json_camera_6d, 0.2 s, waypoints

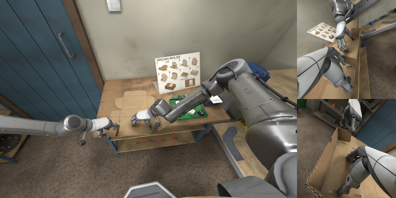R -46 178 741, -2 69 73, -98 -14 10, 99, tips 9 -7 134, 25 109 135, 7 108 135, -11 110 131. L -234 203 668, 7 65 75, -79 50 -36, 27, tips 15 -21 122, 17 -81 123, 7 -47 80, -11 -44 72. Base. Head -9 46. Camera 672, 0 -70 -72
{"right": {"position": [-0.046, 0.178, 0.741], "rotation": [-0.175, 0.712, -0.680, -0.984, -0.142, 0.104], "gripper": 0.099, "thumb": [0.009, -0.007, 0.134], "index": [0.025, 0.109, 0.135], "middle": [0.007, 0.108, 0.135], "ring": [-0.011, 0.110, 0.131]}, "left": {"position": [-0.234, 0.203, 0.668], "rotation": [0.611, 0.568, -0.552, -0.789, 0.499, -0.359], "gripper": 0.027, "thumb": [0.015, -0.021, 0.122], "index": [0.017, -0.081, 0.123], "middle": [0.007, -0.047, 0.080], "ring": [-0.011, -0.044, 0.072]}, "base": [0.000, 0.000, 0.000], "head": [-0.165, 0.799]}

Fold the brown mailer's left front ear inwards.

{"right": {"position": [-0.044, 0.187, 0.750], "rotation": [-0.179, 0.704, -0.687, -0.984, -0.129, 0.125], "gripper": 0.100, "thumb": [0.010, -0.003, 0.135], "index": [0.025, 0.109, 0.135], "middle": [0.004, 0.120, 0.135], "ring": [-0.011, 0.110, 0.131]}, "left": {"position": [-0.254, 0.210, 0.663], "rotation": [0.721, 0.497, -0.483, -0.690, 0.577, -0.436], "gripper": 0.027, "thumb": [0.015, -0.021, 0.122], "index": [0.017, -0.080, 0.123], "middle": [0.007, -0.047, 0.080], "ring": [-0.011, -0.044, 0.071]}, "base": [0.000, 0.000, 0.000], "head": [-0.165, 0.799]}
